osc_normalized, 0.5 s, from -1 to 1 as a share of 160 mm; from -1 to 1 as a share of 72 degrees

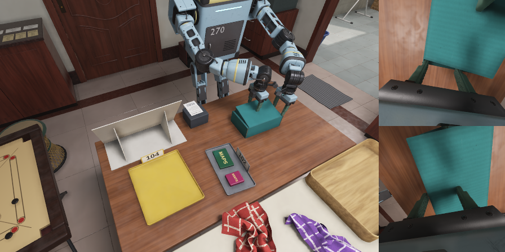R 518 -32 118, -7 0 -100, 100 -1 -7, 69. L 589 93 96, 0 -11 -99, -100 0 0, 64. Base. Camera 1210 -723 916, -63 26 -73, 40 92 -2

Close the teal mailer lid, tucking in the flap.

[-0.006, -0.005, 0.000, -0.001, 0.005, -0.001, -0.22, 0.002, 0.003, 0.000, -0.003, 0.002, -0.003, -0.16, 0.000, 0.000, 0.000]
